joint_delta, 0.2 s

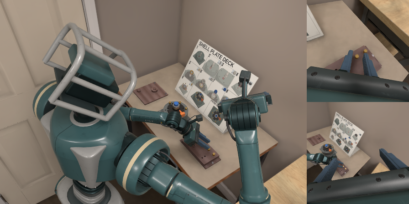R joints 32 82 35 123 -80 92 -5, 350 -359 505, 83 25 -49, 47 -80 38, 110. L joints 46 -3 -69 79 -145 48 9, 467 -227 65, 36 -70 -62, -89 -45 0, 27. Torso joints 447. Base. Camera -273 -513 1037, 57 46 -68, 63 -78 -1

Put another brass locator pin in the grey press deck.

L494488494466499476489500 B500500500
